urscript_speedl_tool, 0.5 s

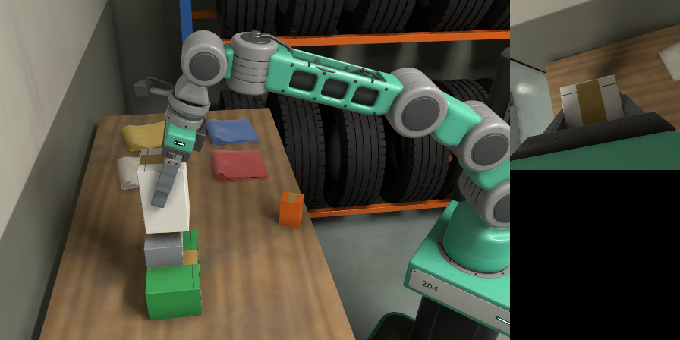R -169 519 729, -35 94 -4, -9 1 100, 80. Camera 750, 1 55 83, 100 -1 0

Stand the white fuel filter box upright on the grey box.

speedl(in_tool([0.012, 0.001, 0.035, 0.00, 0.02, 0.00]), a=5)
rq_move(93)
